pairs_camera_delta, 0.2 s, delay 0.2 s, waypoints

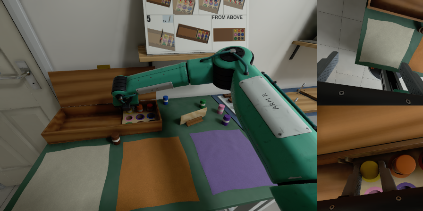R -158 15 680, -8 40 91, 99 -9 13, 30. L -425 -69 270, 0 81 59, 98 -12 17, 110. Base. Head -12 36. Camera 462, 0 -81 -59

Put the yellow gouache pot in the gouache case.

R: position x=+0 y=+2 z=+2 rotation rx=-0.7 ry=+0.1 rz=-0.1 grip=+10 | L: position x=+0 y=+0 z=+1 rotation rx=+0.0 ry=+0.0 rz=+0.1 | base forward=+0 left=+0 turn_left=+0.0 | head pan=+0.1 tilt=+0.0
